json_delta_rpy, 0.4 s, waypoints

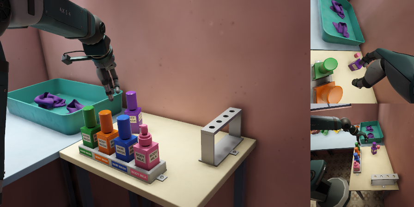R 577 263 989, 7 -13 -99, 80 61 -2, 54, tips 15 12 124, 24 82 126, 6 81 125. Base. Camera 7 -395 1269, 71 61 -35, 63 -78 -7

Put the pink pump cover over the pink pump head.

{"arm": {"position": {"x": 86.7, "y": 120.2, "z": -63.0}, "rotation": {"roll": -8.6, "pitch": -3.8, "yaw": 19.2}, "grip": 0.57, "thumb": {"thumb_x": 0.1, "thumb_y": -0.2, "thumb_z": 0.0}, "index": {"index_x": 0.0, "index_y": 0.2, "index_z": 0.0}, "middle": {"middle_x": -0.1, "middle_y": -0.3, "middle_z": 0.0}}, "base": {"forward": 0.1, "left": 0.0, "turn_left": 0.0}}
